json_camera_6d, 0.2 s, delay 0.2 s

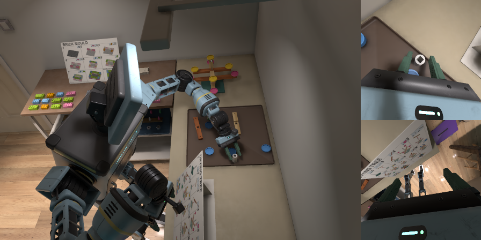R -54 302 909, 13 65 75, -39 73 -56, 110. L 281 185 1419, 40 91 10, -89 41 -21, 43. Base. Camera 1274, -12 -65 -75
{"right": {"position": [-0.054, 0.302, 0.909], "rotation": [0.911, 0.224, -0.347, -0.393, 0.726, -0.564], "gripper": 0.110}, "left": {"position": [0.281, 0.185, 1.419], "rotation": [0.236, 0.005, -0.972, -0.886, 0.411, -0.213], "gripper": 0.043}, "base": [0.000, 0.000, 0.000]}

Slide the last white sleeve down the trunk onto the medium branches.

{"right": {"position": [-0.054, 0.302, 0.908], "rotation": [0.911, 0.224, -0.348, -0.394, 0.726, -0.564], "gripper": 0.110}, "left": {"position": [0.283, 0.195, 1.430], "rotation": [0.234, 0.004, -0.972, -0.887, 0.411, -0.212], "gripper": 0.043}, "base": [0.000, 0.000, 0.000]}
